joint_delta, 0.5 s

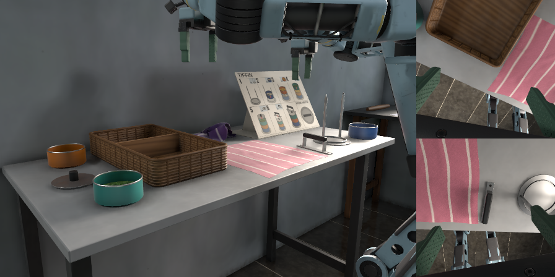R joints 101 37 -67 117 -87 109 -101, 405 -150 259, 0 0 -100, 0 -100 0, 110. L joints 107 40 -63 85 86 -116 44, 534 275 318, 0 0 -100, 0 -100 0, 110. Torso joints 469. Base. Camera -13 1015 304, 56 -80 -22, -82 -58 0

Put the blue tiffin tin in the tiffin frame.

R501499500500500501500500 B551569455
